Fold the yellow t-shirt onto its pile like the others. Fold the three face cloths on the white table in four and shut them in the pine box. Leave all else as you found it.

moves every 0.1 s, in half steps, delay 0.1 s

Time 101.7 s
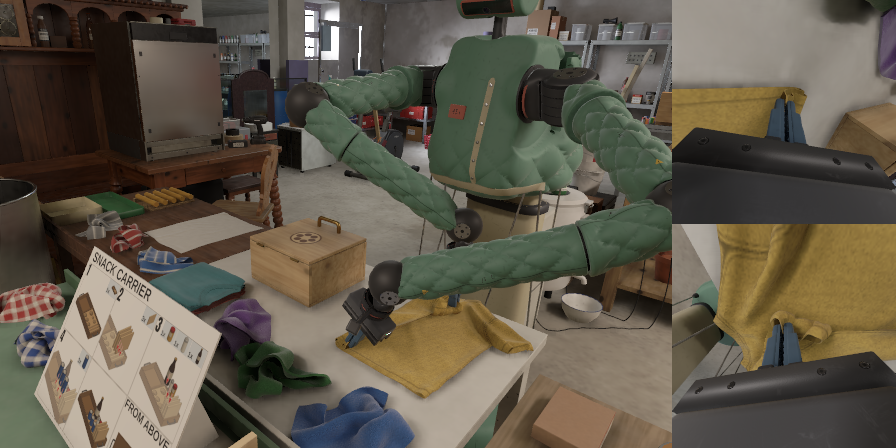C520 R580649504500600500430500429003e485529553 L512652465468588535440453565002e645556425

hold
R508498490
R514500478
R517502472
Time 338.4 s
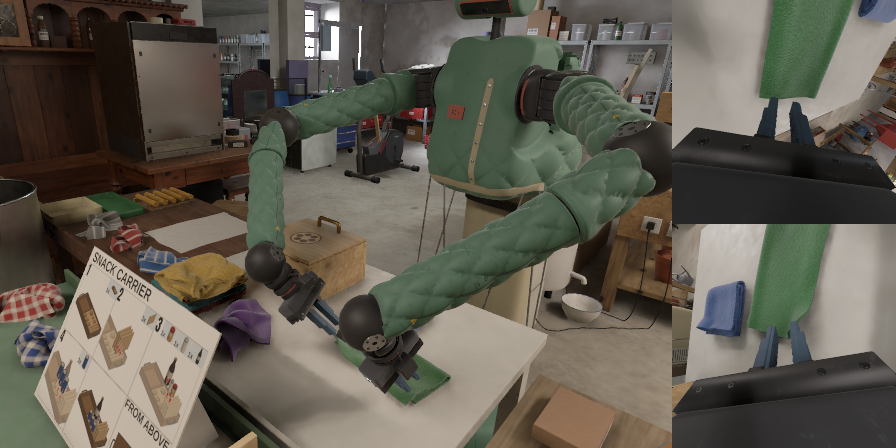C520 R503644467571571495459535416018e463548585 L538644423545582536564443551018e622533425

R482474506490486514500 L508484502486476502500e508490498
R478468506488482516500 L512482502482470504500
R476468506488482516500 L514480502482470506500
R476468506488482516500 L512482502482470506500
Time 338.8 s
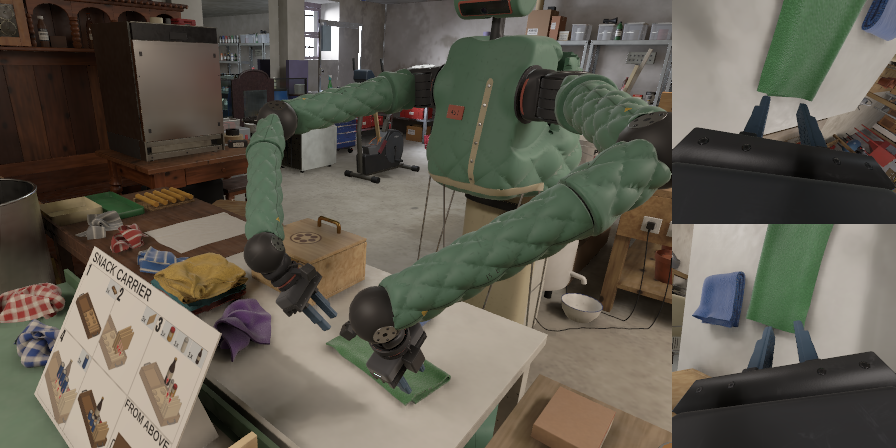C520 R500640468565576497464527411028e462542585 L540641423538586535556449565038e628529423

R474470507488482516500 L510482502482470504500
R474470505488482516500 L510482502482470504500
R476470506488482516500 L510482500482472504500e518484498
R476468504488482516500 L512482502482470504500
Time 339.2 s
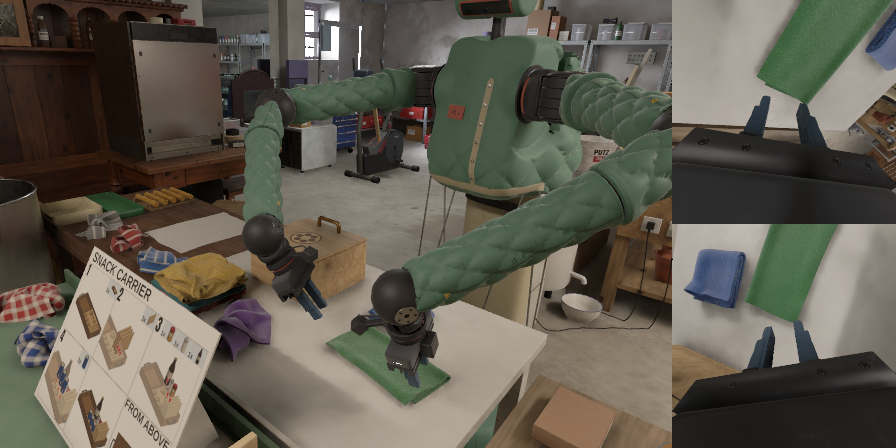C520 R494634468555583498474515405028e460534586 L542638423527592530541461582038e638525421

R476468504488484516500 L512480500482470504500
R476468506488482516500 L514482500482470504500
R474468507488482516500 L512480500482470504500
R476470504488484516500 L512480502482472504500e512486500
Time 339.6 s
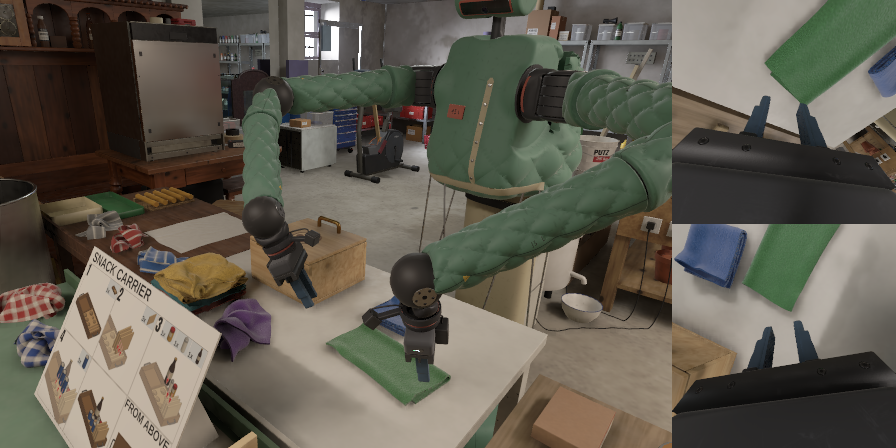C520 R489627469545589497487504401028e459526588 L545635422518596522522475594038e647520420

R474470505488482516500 L512482502482472504500e510488500
R476476508490476512500 L508488504488478504500e502498500
R476482510492470512500 L504496506494482504500e496504500
R478488510492468510500 L504500506498486502500
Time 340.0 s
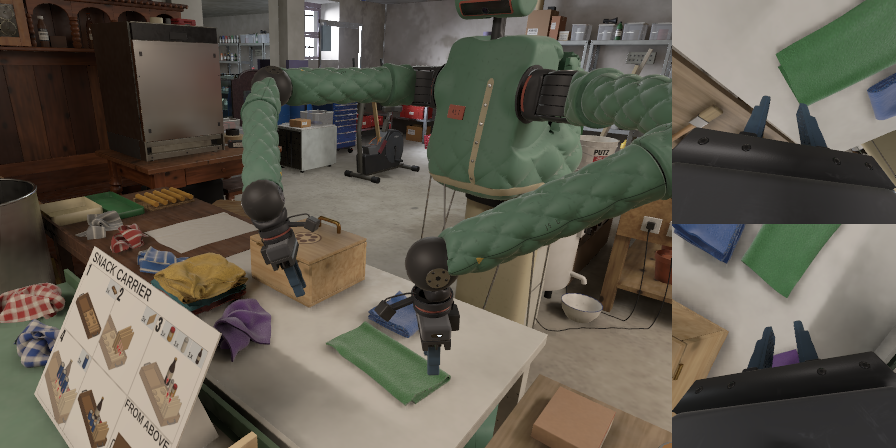C520 R483621470535593495502494400028e458520590 L547632422511599513503487599038e653516420

R478486510492466510500 L504502508500486502500
R476486512492468510500 L504502508500486502500
R476486512492468510500 L504500508498488504500
R476486514492468512500 L504498510498488504500
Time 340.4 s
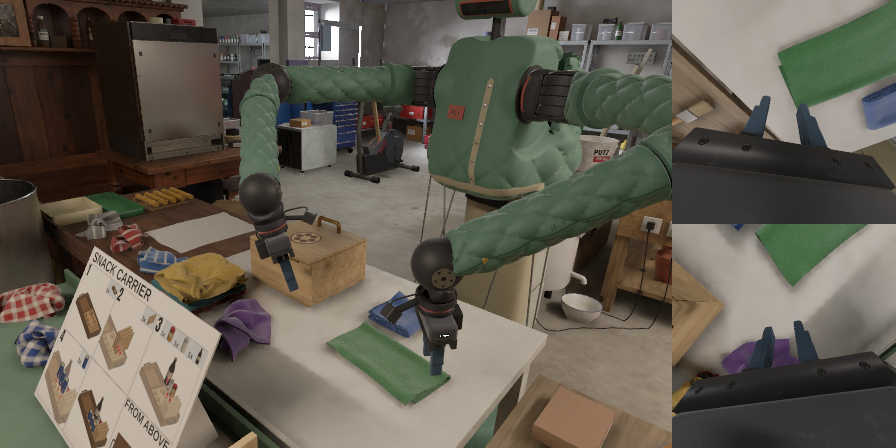C520 R478619471529596498527490404028e457518591 L547633423508599513492487599038e655516420

R478486512492468512500 L504500508498486502500
R476486512492468510500e506498486 L504500508498486502500
R476488510494468510500e506504490 L502502508498486502500e490510498
R478486510494468510500e502504492 L502500508498488504500e490504502
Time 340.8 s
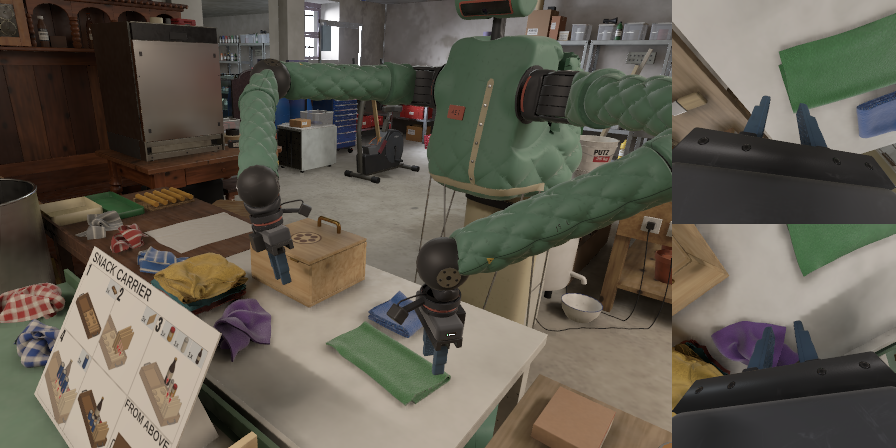C520 R473617474521598498551488415028e456514593 L548634424504599512482488598038e658517420

R478488510492468510500e502506494 L502500508498488504500
R478488510492468510500e502506496 L504502508498486502500
R476486512492466510500 L504500508498486502500
R476484510492466510500 L504498508498486504500
